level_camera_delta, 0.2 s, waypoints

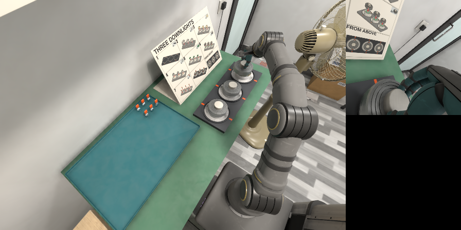R 319 556 609, -1 100 0, 11 1 99, 31, tips 12 17 104, 20 61 105, 4 60 105. Base. Camera 688, -4 86 51, 100 5 0

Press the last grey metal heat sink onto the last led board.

R528531532501499500486t504535486i499481495m500482493 B501500500
